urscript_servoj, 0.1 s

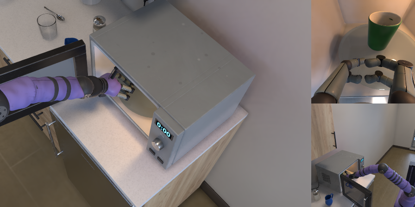R joints 64 44 -19 87 36 -2 71, 185 -745 1000, 0 -81 -58, -100 1 0, 0, tips 0 0 146, 18 11 108, -18 11 108, -18 -11 108. Torso joints 531. Camera -401 -197 2096, 34 -44 -83, -67 -74 11
servoj([1.1221, 0.7661, -0.3390, 1.5209, 0.6350, -0.0429, 1.2447])
rq_move(255)
set_thumb([0.000, 0.000, 0.146])
set_index([0.018, 0.011, 0.108])
set_middle([-0.018, 0.011, 0.108])
set_ring([-0.018, -0.011, 0.108])
set_torso([0.531])

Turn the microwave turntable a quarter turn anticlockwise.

servoj([1.0094, 0.8672, -0.5562, 1.3513, 0.7004, 0.2282, 1.3129])
set_ring([-0.018, -0.012, 0.108])
